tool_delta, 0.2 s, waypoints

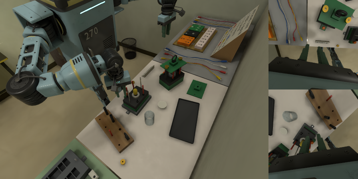R -117 533 445, 1 100 -1, -97 1 -25, 25. L 154 449 837, 0 100 -1, -73 0 -69, 29. Base. Camera 731, -7 75 66, 100 10 0

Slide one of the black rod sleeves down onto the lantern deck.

R521546520499499500500 L500500500500500500500
